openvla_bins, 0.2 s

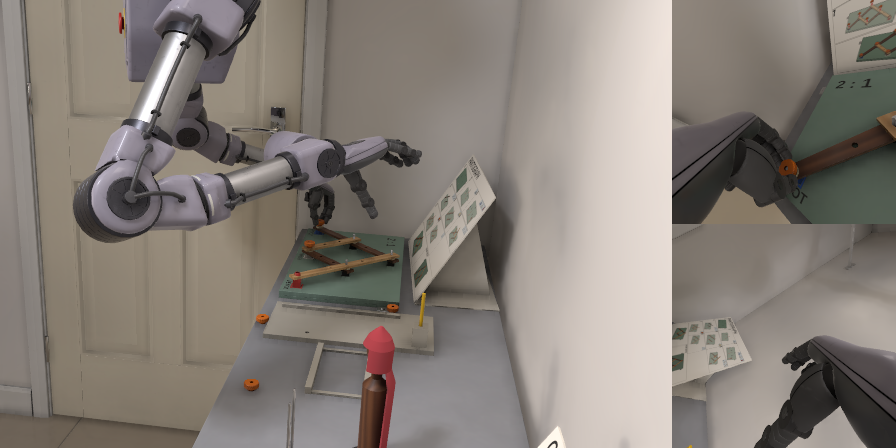R 91 -67 1324, 61 62 49, 48 -78 40, 96, tips 15 -12 123, 26 105 124, 5 106 125, -16 106 122, -40 102 103. L -45 -11 2052, -8 95 31, -61 20 -77, 18, tips 15 -31 123, 22 -65 125, 5 -64 125, -11 -40 59, -27 -38 53. Base. Camera 690, 6 -95 -31

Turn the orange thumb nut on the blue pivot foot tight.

128 128 128 128 128 128 255 128 128 128 128 128 128 128 128 128 128 128 128 128 128 128 128 128 128 124 190 149 9 127 133 130 128 126 129 128 126 129 128 128 127 128 128 127 128 128 128
